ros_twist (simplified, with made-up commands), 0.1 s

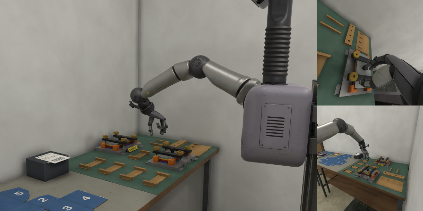R 509 -361 989, 0 0 -100, -71 -70 0, 36, tips 13 15 105, 20 64 106, 5 64 105, -8 34 55. Base. Camera 106 853 1307, 31 -94 -15, -95 -31 2

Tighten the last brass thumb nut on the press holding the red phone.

twist: {linear: {x: -0.002, y: -0.002, z: 0.029}, angular: {x: 0.00, y: 0.00, z: 0.00}}
gripper: {position: 0.036}
thumb: {thumb_x: 0.000, thumb_y: 0.000, thumb_z: 0.000}
index: {index_x: 0.000, index_y: 0.000, index_z: 0.000}
middle: {middle_x: 0.000, middle_y: 0.000, middle_z: 0.000}
ring: {ring_x: 0.000, ring_y: 0.000, ring_z: 0.000}
cmd_vel: {linear: {x: 0.000, y: 0.000}, angular: {z: 0.00}}
